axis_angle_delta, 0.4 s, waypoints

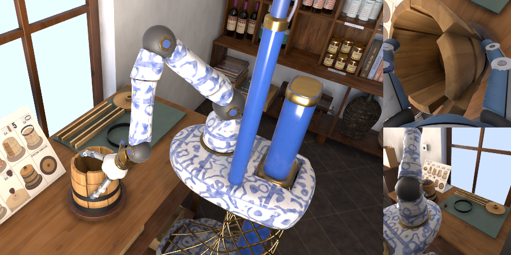R 367 309 129, 63 1 -78, -78 1 -63, 142, tips 0 -95 137, 71 34 146, -70 34 147. Base. Camera -247 978 1049, 32 -73 -61, -88 -47 10

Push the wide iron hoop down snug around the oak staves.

position: 1.0 -0.1 -1.5; rotation: -0.24 0.94 -0.25 2.8; thumb: 0.0 -1.1 -0.7; index: -1.0 1.0 0.2; middle: 0.9 1.0 0.1
base: 0.0 0.0 0.0
